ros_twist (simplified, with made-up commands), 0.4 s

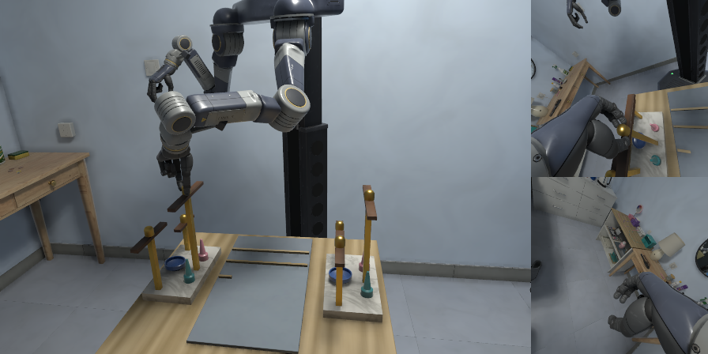R 332 -330 393, 0 0 -100, 100 0 0, 30, tips 15 24 125, 24 70 126, 7 69 125, -10 40 66, -21 39 59. L 508 317 263, 0 0 -100, 20 98 0, 23, tips 15 -27 125, 24 -64 126, 6 -66 125, -10 -42 56, -22 -42 51. Base. Camera 802 1185 605, -49 -80 -34, -84 54 -5

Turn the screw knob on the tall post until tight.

right_twist: {linear: {x: -0.001, y: 0.001, z: 0.001}, angular: {x: 0.00, y: 0.00, z: 0.00}}
right_gripper: {position: 0.030}
right_thumb: {thumb_x: 0.000, thumb_y: 0.000, thumb_z: 0.000}
right_index: {index_x: 0.000, index_y: 0.000, index_z: 0.000}
right_middle: {middle_x: 0.000, middle_y: 0.000, middle_z: 0.000}
right_ring: {ring_x: 0.000, ring_y: 0.000, ring_z: 0.000}
right_little: {little_x: 0.000, little_y: 0.000, little_z: 0.000}
left_twist: {linear: {x: -0.002, y: 0.001, z: 0.002}, angular: {x: 0.01, y: 0.00, z: 1.82}}
left_gripper: {position: 0.028}
left_thumb: {thumb_x: 0.000, thumb_y: 0.000, thumb_z: 0.000}
left_index: {index_x: -0.003, index_y: -0.007, index_z: 0.000}
left_middle: {middle_x: 0.000, middle_y: -0.002, middle_z: 0.000}
left_ring: {ring_x: 0.000, ring_y: 0.002, ring_z: 0.020}
left_little: {little_x: -0.002, little_y: 0.003, little_z: 0.010}
cmd_vel: {linear: {x: 0.000, y: 0.000}, angular: {z: 0.000}}
